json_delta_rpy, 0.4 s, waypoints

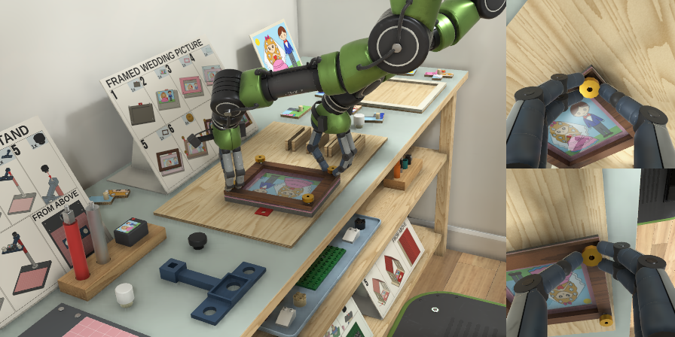R 344 105 54, -1 1 -100, -100 8 1, 16, tips 0 -18 145, 12 16 146, -12 15 146. L 523 248 54, -1 1 -100, 73 -69 -1, 16, tips 0 18 145, 12 -16 146, -12 -15 146. Base. Camera -168 1282 684, 47 -77 -44, -87 -49 -8

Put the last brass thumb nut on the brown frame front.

{"right": {"position": {"x": -1.2, "y": -0.5, "z": 0.2}, "rotation": {"roll": 0.0, "pitch": -0.2, "yaw": -60.3}, "grip": 0.00, "thumb": {"thumb_x": 0.0, "thumb_y": 9.9, "thumb_z": -3.9}, "index": {"index_x": 0.0, "index_y": -8.0, "index_z": -3.0}, "middle": {"middle_x": 0.0, "middle_y": -6.0, "middle_z": -2.0}}, "left": {"position": {"x": -0.7, "y": 0.5, "z": -0.2}, "rotation": {"roll": -0.5, "pitch": -0.3, "yaw": -60.6}, "grip": 0.01, "thumb": {"thumb_x": 0.0, "thumb_y": -8.3, "thumb_z": -2.9}, "index": {"index_x": 0.0, "index_y": 4.9, "index_z": -2.0}, "middle": {"middle_x": 0.0, "middle_y": 6.9, "middle_z": -2.0}}, "base": {"forward": -0.2, "left": 0.1, "turn_left": 0.0}}
